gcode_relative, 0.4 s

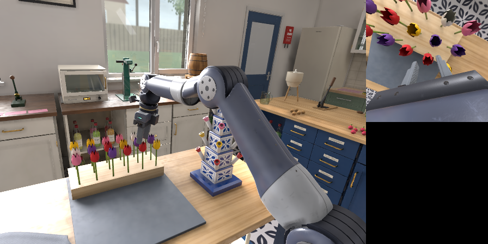R 713 33 194, 14 11 -98, 59 -81 -1, 45. Base. Camera -6 386 553, 75 -57 -34, -59 -80 5

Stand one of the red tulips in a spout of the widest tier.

G91 G1 X0.2 Y0.5 Z-41.4
